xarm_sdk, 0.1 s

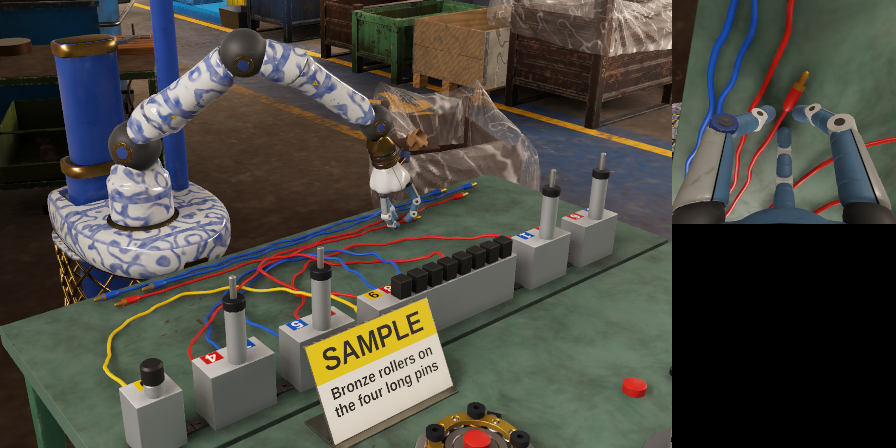R 381 487 18, 4 26 -96, 99 -14 0, 23, tips 0 -20 147, 17 10 147, -16 10 146. Base. Camera 1654 -671 764, -73 56 -40, 61 79 -1
arm.set_servo_cartesian([380.8, 486.7, 17.5, 179.7, -15.3, 82.2])
arm.set_gripper_position(135)
arm.move_thumb(0.0, -19.8, 146.7)
arm.move_index(17.1, 9.8, 146.8)
arm.move_middle(-15.6, 9.5, 145.7)
base.move(0.0, 0.0, 0.0)

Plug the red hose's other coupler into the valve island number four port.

arm.set_servo_cartesian([380.9, 486.7, 13.1, 179.8, -15.4, 82.2])
arm.set_gripper_position(142)
arm.move_thumb(0.0, -20.0, 146.9)
arm.move_index(17.5, 10.2, 146.7)
arm.move_middle(-17.6, 10.2, 147.0)
base.move(0.1, 0.0, 0.0)
